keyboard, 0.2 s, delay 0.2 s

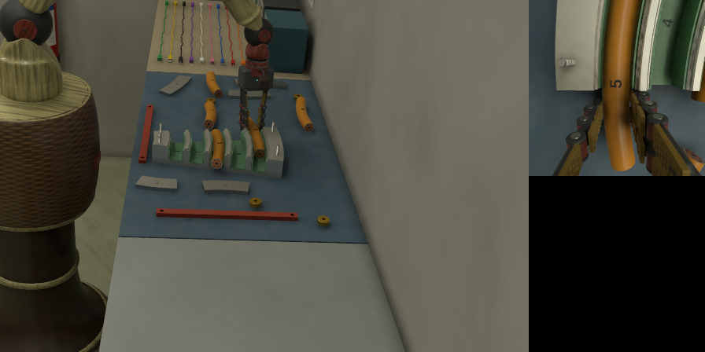R 51 891 1754, 2 99 -10, -95 -1 -30, 32. Base. Camera 935, 5 51 86, 100 -10 0

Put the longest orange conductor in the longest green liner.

> d1 s1 z15
